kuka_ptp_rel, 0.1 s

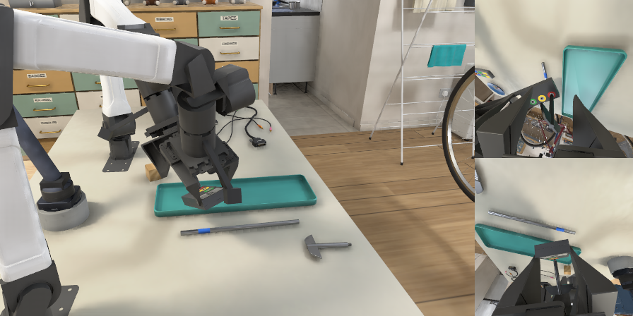R joints 32 1 103 64 70 -87, 325 -112 120, -3 39 -92, -86 -48 -17, 54. L joints 59 -2 110 45 99 49, 235 -4 118, 37 -31 -87, 19 95 -25, 73. Camera 334 -670 477, 6 89 -46, 100 -7 0

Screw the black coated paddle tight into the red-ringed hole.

R: GRIP(43.6)
L: PTP_REL {A1 0.00, A2 0.00, A3 0.13, A4 -0.10, A5 0.00, A6 8.86}
L: GRIP(32.7)
